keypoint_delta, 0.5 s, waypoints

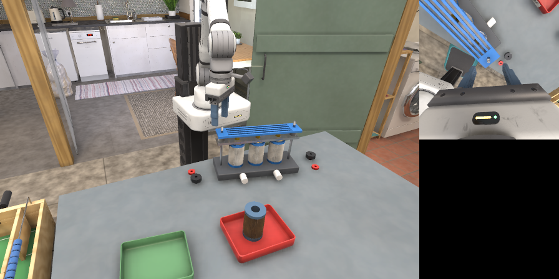R 33 370 760, 0 100 0, -46 0 -89, 61. Camera 583, 0 51 86, 100 0 0

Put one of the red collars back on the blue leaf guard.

R412565489519501450478500553
